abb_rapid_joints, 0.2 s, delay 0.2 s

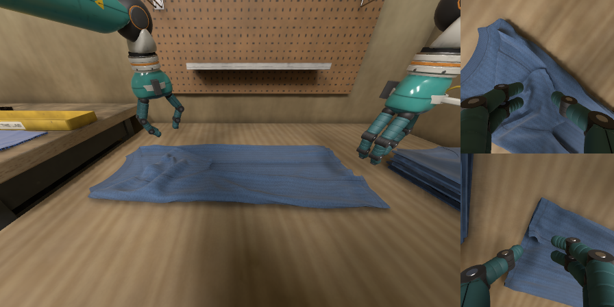R joints 55 62 -40 96 75 -94 -78, 488 -309 105, 6 3 -100, -45 90 0, 37, tips 0 -28 145, 12 27 147, -12 26 147. L joints 87 44 -78 65 -94 74 -12, 617 194 110, 16 -1 -99, 61 -78 11, 37, tips 0 28 145, 12 -27 146, -12 -27 146. Torso joints 484. Base. Head 1 30. Camera 199 1 265, 87 1 -50, 2 -100 0
T_ROB_R: MoveAbsJ [55.2,61.8,-39.7,95.9,74.7,-94.0,-77.5], vmax, fine, tool0;
T_ROB_R: g_MoveTo 37.4;
T_ROB_R: Set_thumb [0.0,-28.0,145.2];
T_ROB_R: Set_index [11.5,26.9,146.7];
T_ROB_R: Set_middle [-11.5,26.3,146.6];
T_ROB_L: MoveAbsJ [87.3,44.4,-78.0,64.9,-93.6,74.4,-12.3], vmax, fine, tool0;
T_ROB_L: g_MoveTo 37.3;
T_ROB_L: Set_thumb [0.0,27.9,145.5];
T_ROB_L: Set_index [11.5,-26.6,146.4];
T_ROB_L: Set_middle [-11.5,-26.5,146.5];
Set_torso [483.6];
Set_base [0.0,0.0,0.0];
Set_head [0.9,29.9];

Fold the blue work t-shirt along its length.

T_ROB_R: MoveAbsJ [52.7,63.2,-37.6,100.9,73.0,-93.8,-61.0], vmax, fine, tool0;
T_ROB_R: g_MoveTo 37.0;
T_ROB_R: Set_thumb [0.0,-28.3,145.3];
T_ROB_R: Set_index [11.5,27.4,146.8];
T_ROB_R: Set_middle [-11.5,26.1,146.7];
T_ROB_L: MoveAbsJ [87.3,45.4,-77.8,65.7,-92.2,76.1,-20.0], vmax, fine, tool0;
T_ROB_L: g_MoveTo 37.2;
T_ROB_L: Set_thumb [0.0,28.3,145.3];
T_ROB_L: Set_index [11.5,-26.3,146.3];
T_ROB_L: Set_middle [-11.5,-27.2,146.4];
Set_base [-0.1,0.0,0.0];
